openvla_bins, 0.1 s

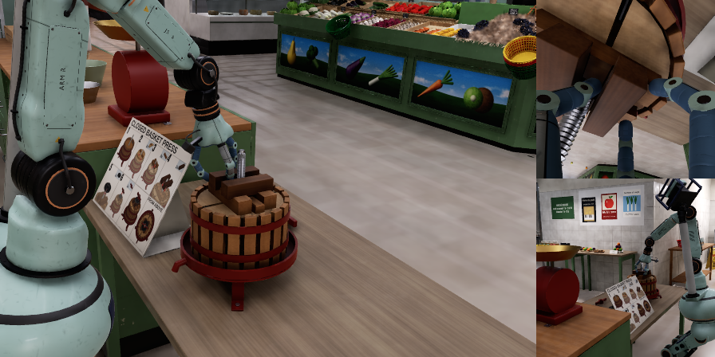R -109 -13 1228, 19 86 48, -50 -34 80, 59, tips 0 -37 147, 32 19 147, -33 19 147. Base. Camera 701, 4 -93 -37

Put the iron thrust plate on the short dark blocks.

128 125 127 128 128 128 106 128 128 128 128 128 128 128 128 128 128 128 128
